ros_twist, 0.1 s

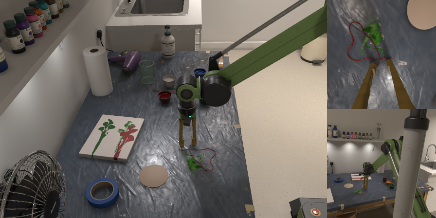R 891 8 24, -1 3 -100, 98 22 0, 32. Camera 863 920 881, 10 -79 -60, -99 -9 -5

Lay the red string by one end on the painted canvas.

twist: {linear: {x: -0.002, y: -0.004, z: -0.033}, angular: {x: 0.00, y: 0.00, z: 0.00}}
gripper: {position: 0.032}
